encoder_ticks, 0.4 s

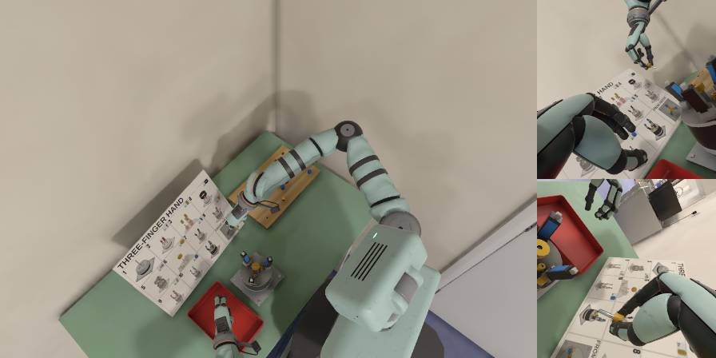R joints 94 62 -90 108 101 -42 -1, 500 -91 1022, 23 -7 -97, 26 97 -1, 1, tips 13 30 104, 13 49 106, 6 38 54. L joints 50 77 -81 137 -21 -38 121, 391 123 957, 34 -47 -82, -71 44 -55, 24, tips 13 -21 104, 18 -58 105, 4 -58 105. Torso joints 283. Base. Camera 130 259 2086, 30 -44 -85, -84 -54 -1
3118,2752,1026,3275,3199,1573,2036,1,13,30,104,13,49,106,6,38,54,2618,2928,1131,3608,1813,1618,3421,24,13,-21,104,18,-58,105,4,-58,105,283,0,0,2048

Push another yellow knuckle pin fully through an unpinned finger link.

3087,2593,1109,3040,3563,1390,1790,0,14,38,102,14,40,103,6,38,54,2617,2929,1132,3608,1812,1619,3421,24,13,-21,104,18,-58,106,4,-58,105,283,0,0,2048
